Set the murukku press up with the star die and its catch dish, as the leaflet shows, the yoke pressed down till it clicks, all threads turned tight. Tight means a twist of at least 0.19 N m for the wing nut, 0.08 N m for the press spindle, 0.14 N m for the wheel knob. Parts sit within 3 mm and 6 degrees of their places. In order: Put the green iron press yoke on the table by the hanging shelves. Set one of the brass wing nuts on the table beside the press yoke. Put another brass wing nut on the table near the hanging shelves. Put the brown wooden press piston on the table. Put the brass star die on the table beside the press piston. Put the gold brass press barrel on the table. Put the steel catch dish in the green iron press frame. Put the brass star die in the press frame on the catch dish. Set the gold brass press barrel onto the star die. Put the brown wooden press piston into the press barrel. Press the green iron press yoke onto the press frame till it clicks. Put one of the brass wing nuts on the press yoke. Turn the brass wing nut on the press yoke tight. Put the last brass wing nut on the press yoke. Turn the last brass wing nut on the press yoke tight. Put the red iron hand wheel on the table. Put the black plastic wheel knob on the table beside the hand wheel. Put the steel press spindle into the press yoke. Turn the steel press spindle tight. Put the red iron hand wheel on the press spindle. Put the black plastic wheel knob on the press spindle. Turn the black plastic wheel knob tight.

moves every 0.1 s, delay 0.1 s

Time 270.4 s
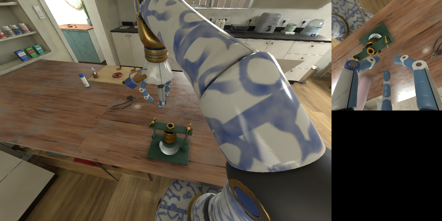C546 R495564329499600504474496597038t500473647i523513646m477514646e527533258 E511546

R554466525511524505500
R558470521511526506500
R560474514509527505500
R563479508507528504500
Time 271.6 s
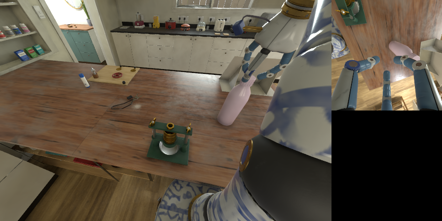C546 R568542328508597523580480557038t500473647i523513646m477514646e531532258 E511546

R550507457496527498500
R550507455496526497500
R549507455498525497500
R550508455499523498500
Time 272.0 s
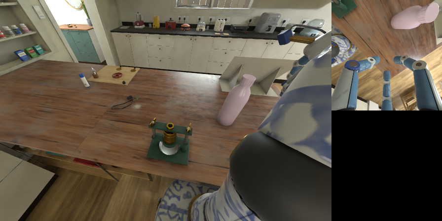C546 R592545307517598514596480519038t500473647i523513646m477514646e530532258 E511546

R550506457500519499500
R549504461501514499500
R543502471501508499500
R533501481
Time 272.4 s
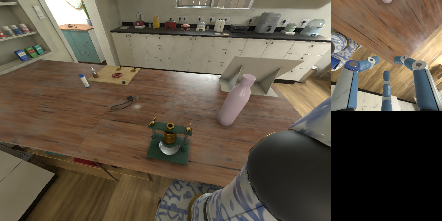C546 R610548292520597511598480496038t500473647i523513646m477514646e535532257 E511546

R520500491
hold
hold
hold
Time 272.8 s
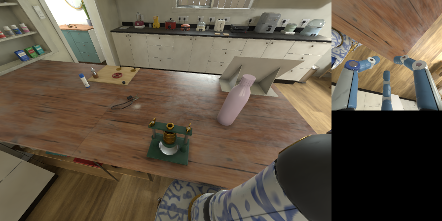C546 R619548287521597510598480494038t500473647i523513646m477514646e542531256 E511546

hold
B499497500
B498493500
B497489500
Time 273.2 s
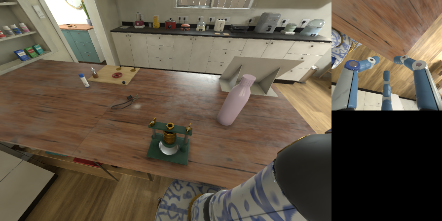C546 R619548287522597510598479494038t500473647i523513646m477514646e542531256 E511546

B497485500
B495480500
B494475500
B493471500
